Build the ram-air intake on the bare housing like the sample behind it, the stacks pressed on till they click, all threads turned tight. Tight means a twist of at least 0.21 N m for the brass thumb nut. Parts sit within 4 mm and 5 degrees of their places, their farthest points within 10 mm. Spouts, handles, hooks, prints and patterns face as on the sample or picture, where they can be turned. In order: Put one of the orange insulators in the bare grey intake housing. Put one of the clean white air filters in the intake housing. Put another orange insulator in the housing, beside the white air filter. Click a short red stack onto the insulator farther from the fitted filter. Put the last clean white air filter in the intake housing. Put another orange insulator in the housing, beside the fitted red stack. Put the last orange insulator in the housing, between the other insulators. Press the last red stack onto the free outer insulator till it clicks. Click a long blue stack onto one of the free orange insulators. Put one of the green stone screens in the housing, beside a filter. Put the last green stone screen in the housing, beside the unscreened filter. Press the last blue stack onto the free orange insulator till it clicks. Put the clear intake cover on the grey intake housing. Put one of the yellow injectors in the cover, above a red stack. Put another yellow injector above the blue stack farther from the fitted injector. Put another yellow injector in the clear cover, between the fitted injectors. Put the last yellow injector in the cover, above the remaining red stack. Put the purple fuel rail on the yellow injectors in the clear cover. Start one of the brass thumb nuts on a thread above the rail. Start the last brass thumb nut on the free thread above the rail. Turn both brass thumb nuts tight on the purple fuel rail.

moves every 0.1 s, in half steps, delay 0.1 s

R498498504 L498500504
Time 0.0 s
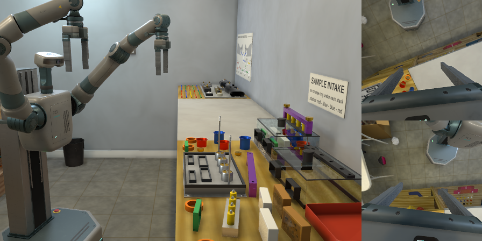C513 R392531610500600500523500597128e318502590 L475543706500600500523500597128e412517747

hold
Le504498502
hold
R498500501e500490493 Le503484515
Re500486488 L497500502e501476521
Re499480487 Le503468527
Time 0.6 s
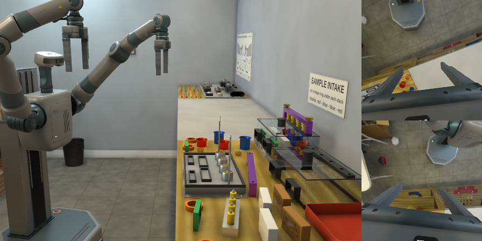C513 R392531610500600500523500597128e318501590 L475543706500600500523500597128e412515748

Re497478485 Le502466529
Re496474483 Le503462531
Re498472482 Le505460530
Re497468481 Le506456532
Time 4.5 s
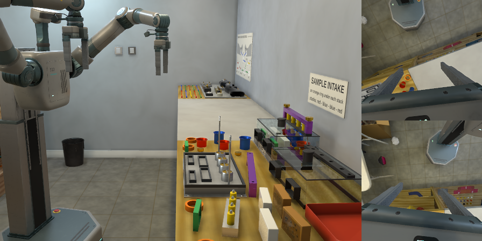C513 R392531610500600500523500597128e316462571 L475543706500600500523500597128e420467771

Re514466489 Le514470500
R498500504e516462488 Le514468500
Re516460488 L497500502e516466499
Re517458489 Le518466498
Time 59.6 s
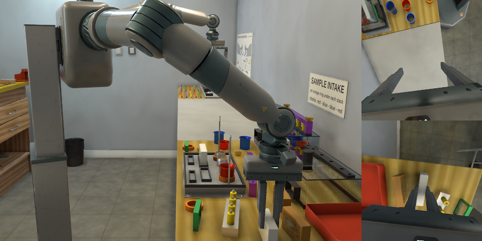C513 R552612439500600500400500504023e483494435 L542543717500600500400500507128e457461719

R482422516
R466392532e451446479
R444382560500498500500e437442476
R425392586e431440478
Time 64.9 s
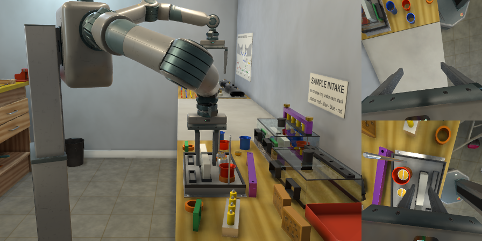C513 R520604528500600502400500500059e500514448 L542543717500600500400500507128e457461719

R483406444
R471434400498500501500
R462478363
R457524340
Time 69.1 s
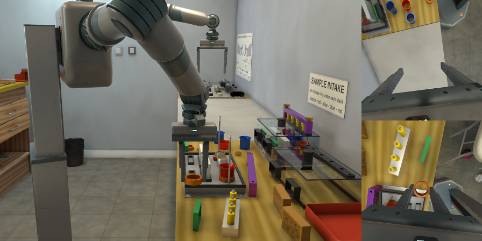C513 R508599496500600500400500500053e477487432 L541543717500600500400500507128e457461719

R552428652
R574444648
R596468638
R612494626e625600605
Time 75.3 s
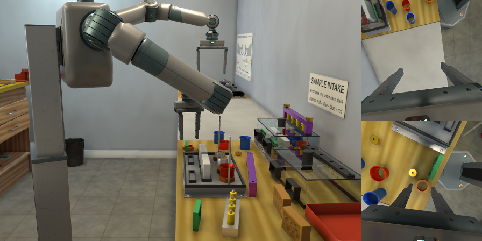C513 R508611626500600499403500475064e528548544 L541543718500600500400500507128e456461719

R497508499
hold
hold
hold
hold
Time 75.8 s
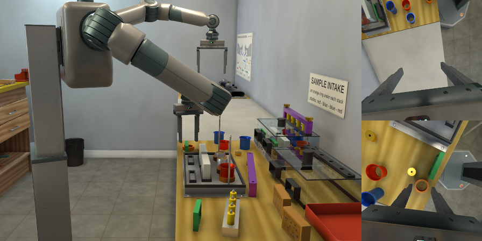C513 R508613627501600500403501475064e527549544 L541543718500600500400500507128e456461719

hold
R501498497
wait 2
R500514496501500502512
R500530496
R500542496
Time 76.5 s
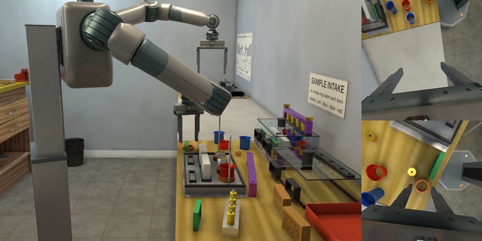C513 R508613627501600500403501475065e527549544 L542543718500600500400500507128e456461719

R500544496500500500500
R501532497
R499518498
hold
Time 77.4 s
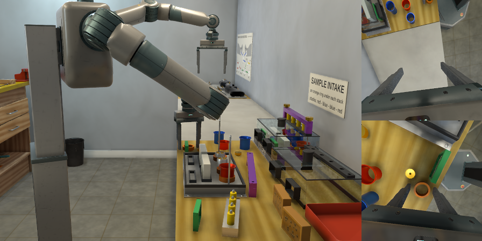C513 R508621626500600500403500474076e524553543 L542543718500600500400500507128e456461719

R499498498500500500460
R499498498500500500490
R499498498500500500490
R499498498500500500490
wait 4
R498478497
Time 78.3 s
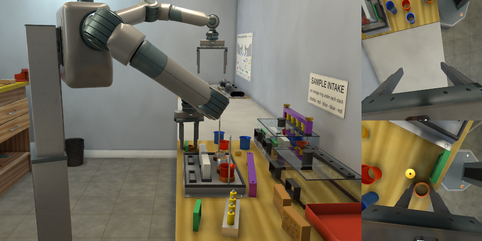C513 R508621626500600500403500474053e525553543 L542543718500600500400500507128e456461719

R498454497e516474502
R497412492
R497380481
R495378437500504500500
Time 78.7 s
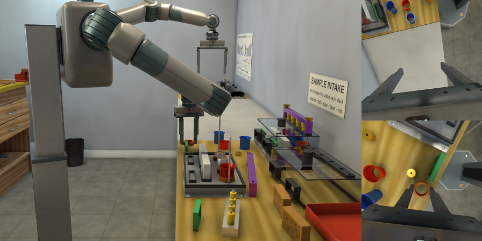C513 R508613626500600500403500475053e526550543 L542543718500600500400500507128e456461719

R495396389500510500500e540440410
R503424349498514501500e536436367
R511442329498516501500e525436339
R524454323498516501500
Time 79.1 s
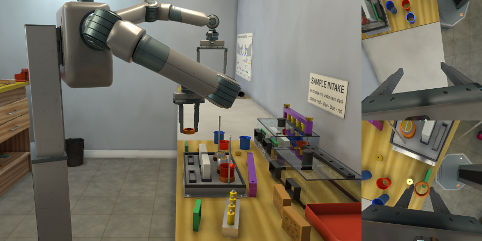C513 R508597610501600501402501479053e532541532 L541543718500600500400500507128e456461719

R538460323498516501500
R556464328498516501500
R572470335498518501500
R590484345498518501500
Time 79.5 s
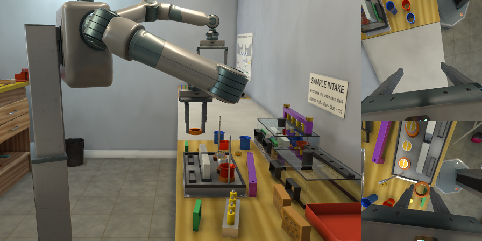C513 R515590582500600501401500488053e532531503 L542543717500600500400500507128e457461719

R601502354498518501500
R604536374499514498500
R596564398499512498500
R570576431
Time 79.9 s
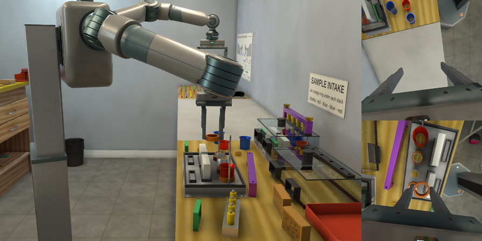C513 R531592560499600500400499497053e524523477 L542543717500600500400500507128e457461719

R541570460
R517546482
hold
R499508498
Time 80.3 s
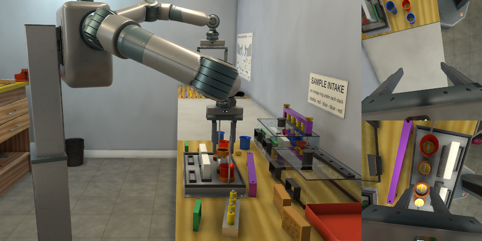C513 R538603553499600500400499500053e519524471 L542543717500600500400500507128e457461719

hold
hold
hold
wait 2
R497498502
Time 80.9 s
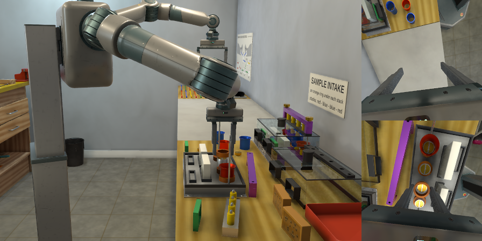C513 R538603553500600500400500500053e519524471 L542543717500600500400500507128e457461719

R496496505
hold
hold
hold
hold
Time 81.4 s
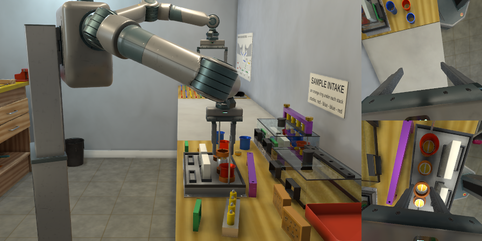C513 R538603553500600500400500500053e519525471 L542543717500600500400500507128e457461719

R496508498500502500500
R496516498
R496524498
R497526499
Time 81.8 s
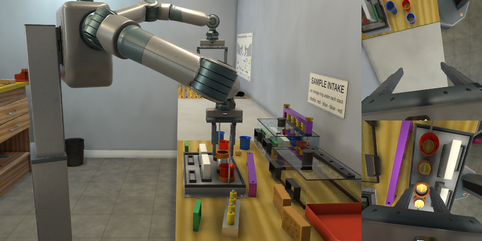C513 R538605553500600500400500500053e519525471 L542543717500600500400500507128e457461719

R497532499
R497536499
R497536499
R497532499
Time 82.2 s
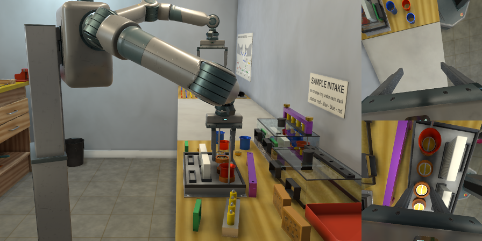C513 R538610553499600500400499500053e518527472 L542543717500600500400500507128e457461719

R497522499
hold
hold
hold
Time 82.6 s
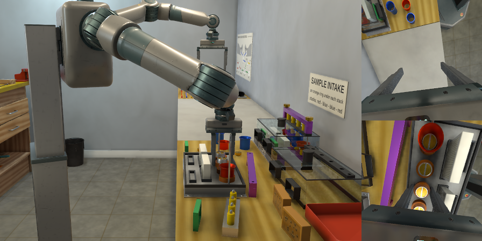C513 R538614553500600500400500500053e518529472 L542543717500600500400500507128e457461719

R497500499500500500511
hold
R498500501
hold
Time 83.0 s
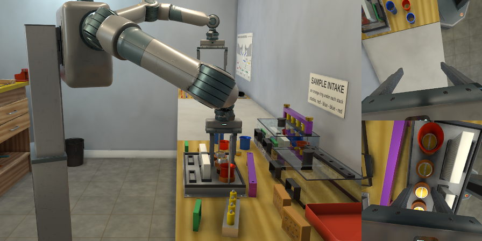C513 R538614553500600500400500500064e518529472 L542543717500600500400500507128e457461719

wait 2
R497480499
R501458502
R518428512
R538410530
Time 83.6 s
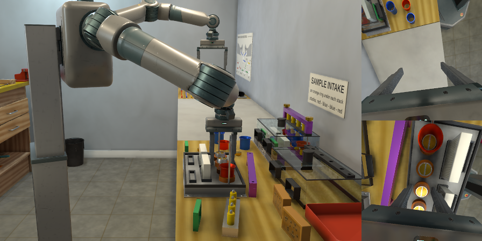C513 R538612553500600500400500500064e518528472 L542543717500600500400500507128e457461719

R571422559
R598448587500500500500
R610474612
R608488631
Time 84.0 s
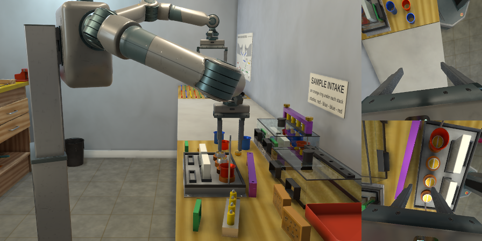C513 R547600560500600500400500501064e524526479 L541543717500600500400500507128e457461719

R590494647
R567496659
R532498668
R502500673
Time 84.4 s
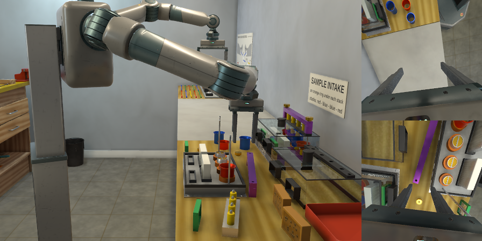C513 R563599582499600500400499501064e533528503 L542543717500600500400500507128e457461719

R468506673e515514659
R445512666
R425522653
R418530636
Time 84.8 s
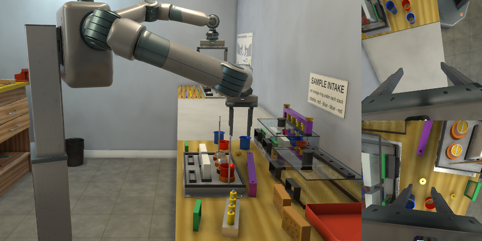C513 R562600609499600499400499501064e537531528 L542543717500600500400500507128e456461719

R429538600
R448540564
R470530531
hold
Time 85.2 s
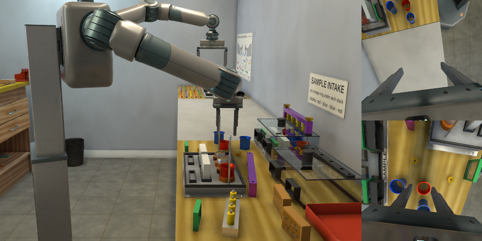C513 R551606628500600499400500501064e534535544 L541543718500600500400500507128e456461719

hold
hold
R497498499
hold
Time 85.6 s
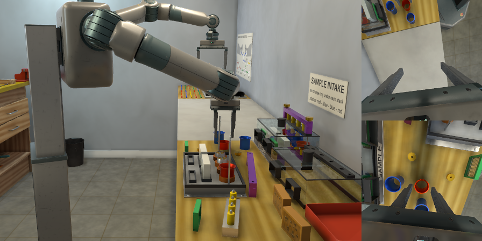C513 R549608630500600500400500501064e533537546 L542543718500600500400500507128e456461719

hold
hold
hold
R500498496
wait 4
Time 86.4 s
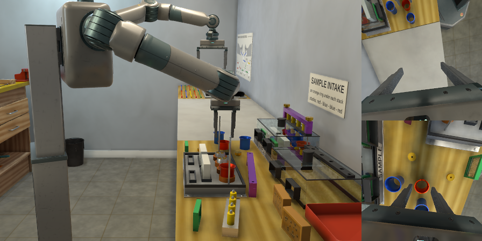C513 R549608630500600500400500501064e533537546 L542543718500600500400500507128e456461719

R498514497502500499514
R496528498
R496542498
R499544498
R499532498
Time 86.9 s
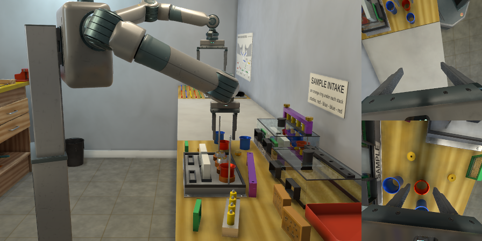C513 R549612630500600500400500501078e532539545 L542543718500600500400500507128e456461719

hold
hold
hold
hold
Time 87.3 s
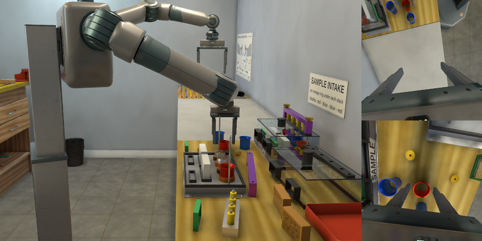C513 R549616630500600500400500500078e531541546 L542543718500600500400500507128e456461719

R499498498500500500460
R499498498500500500460
R499498498500500500460
R499498498500500500490
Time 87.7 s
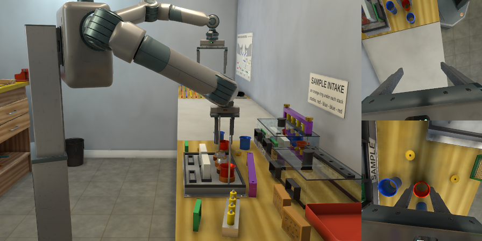C513 R549616630500600500400500500053e531541546 L542543718500600500400500507128e456461719

R498498497500500500490
R498498497500500500490
hold
hold
R499498498
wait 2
R499480498
R498456497
R497414492e521458491
R495378484
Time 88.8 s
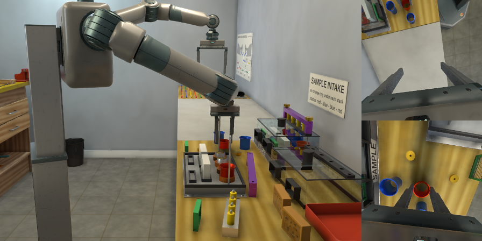C513 R549614629500600500400500501053e532540546 L542543718500600500400500507128e456461719

R493350471
R491340456
R487340435
R484346415e532412427
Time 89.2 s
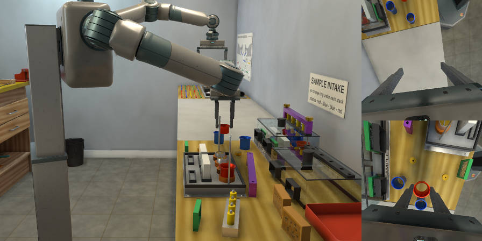C513 R548593626501600501400501501053e536530541 L542543718500600500400500507128e456461719

R477362391e528406403
R474380371e520408383
R470404353e508410361
R469422341e495424351
